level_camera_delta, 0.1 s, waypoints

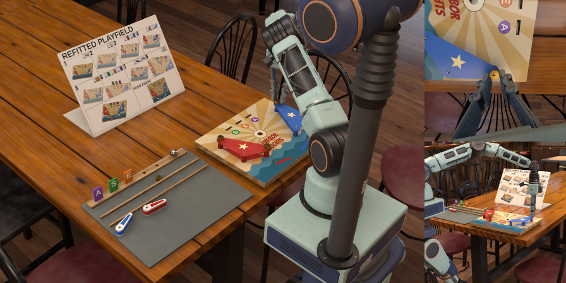R 232 1065 1638, -1 100 -1, -89 0 46, 19. Base. Camera 1154, 0 61 79, 100 0 0

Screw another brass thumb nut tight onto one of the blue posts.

R503501499501558499494 B500500500
